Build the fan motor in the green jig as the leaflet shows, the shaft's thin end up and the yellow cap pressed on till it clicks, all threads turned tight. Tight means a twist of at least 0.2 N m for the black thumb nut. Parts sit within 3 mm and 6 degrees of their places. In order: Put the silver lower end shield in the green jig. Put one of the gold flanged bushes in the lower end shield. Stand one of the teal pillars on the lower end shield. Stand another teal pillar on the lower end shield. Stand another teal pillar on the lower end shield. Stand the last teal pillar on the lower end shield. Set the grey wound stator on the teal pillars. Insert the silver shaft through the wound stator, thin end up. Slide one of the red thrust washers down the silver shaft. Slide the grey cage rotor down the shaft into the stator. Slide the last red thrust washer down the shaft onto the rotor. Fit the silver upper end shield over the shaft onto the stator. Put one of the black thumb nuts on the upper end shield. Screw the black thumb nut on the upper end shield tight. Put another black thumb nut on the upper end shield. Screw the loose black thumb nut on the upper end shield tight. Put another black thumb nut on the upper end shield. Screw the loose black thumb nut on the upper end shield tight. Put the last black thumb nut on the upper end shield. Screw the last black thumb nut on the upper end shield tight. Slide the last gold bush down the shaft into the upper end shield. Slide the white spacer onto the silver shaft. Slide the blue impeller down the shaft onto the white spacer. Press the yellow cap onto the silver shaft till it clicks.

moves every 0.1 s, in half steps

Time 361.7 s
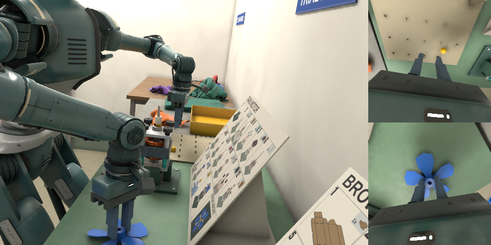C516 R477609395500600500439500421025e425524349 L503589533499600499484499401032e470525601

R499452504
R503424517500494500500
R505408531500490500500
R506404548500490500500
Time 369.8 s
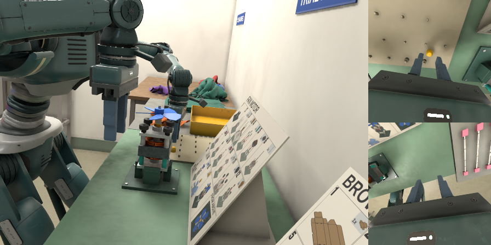C516 R473557393500600501487501401040e414514347 L501599521499600499483499401032e479532592

R501504496
hold
hold
L498514500
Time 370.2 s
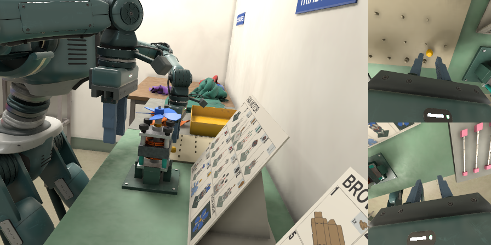C516 R473557392500600500487500401040e413514347 L501599521499600499483499401032e479531592

L498528500500498500500
L498536502
L498536500
L500530500
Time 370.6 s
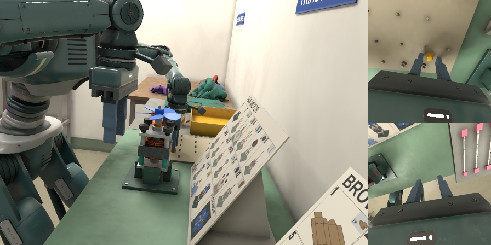C516 R473557392500600500487500401040e413514347 L501606521499600499484499401032e479534591

L500520500
L500510500
hold
hold
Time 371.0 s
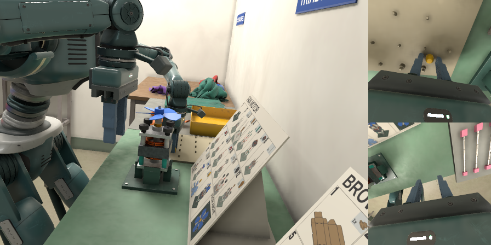C516 R473557392500600500487500401040e413514347 L501608521499600499484499401032e479535591

L500500500500500500468
hold
hold
hold
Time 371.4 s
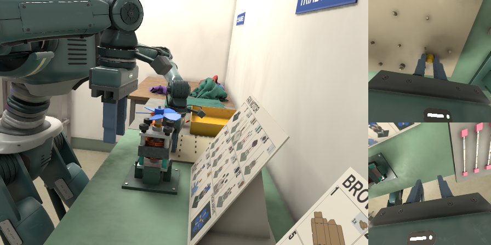C516 R473557392500600500487500401040e413514347 L501608521499600499484499401019e479536591

hold
hold
L500476500e504482501
L498450498
L498422486
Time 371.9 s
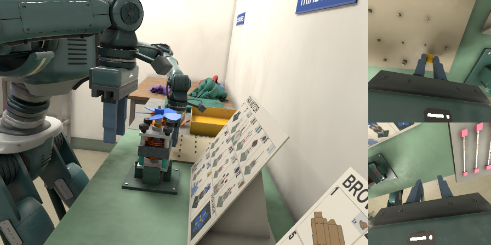C516 R473557392500600500487500401040e413514347 L500602520499600499484499401019e479532591

L494408473
L491400458
L486404447
L486410437
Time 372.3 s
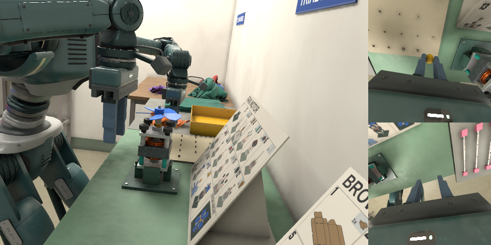C516 R473557392500600500487500401040e413514347 L498581511500600500484500401019e485526587

L485414431
L484418424
L481422422
L481426418e539456413
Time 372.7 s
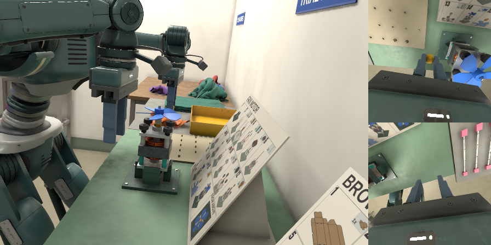C516 R473557392500600500487500401040e413514347 L495563495499600500484500401019e495519572

L482430416e533452410
L480434412
L480440412
L482450416
